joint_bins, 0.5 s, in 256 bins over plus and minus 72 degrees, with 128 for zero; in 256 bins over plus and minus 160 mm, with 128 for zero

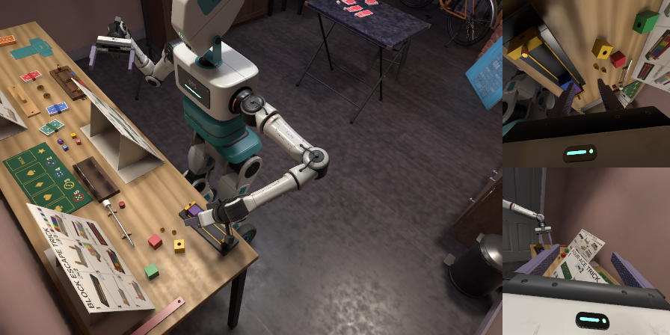R joints 0 37 56 134 -60 83 -29, 339 -266 370, 57 82 -7, 82 -56 13, 128. L joints 74 91 -85 105 -55 62 79, 403 344 96, 18 -60 -78, 95 -10 31, 56. Torso joints 372. Base. Camera 776 916 1192, -48 -44 -76, -74 67 8

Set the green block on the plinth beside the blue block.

128 128 128 128 128 128 128 255 127 118 132 129 94 110 96 112 128 128 128 128
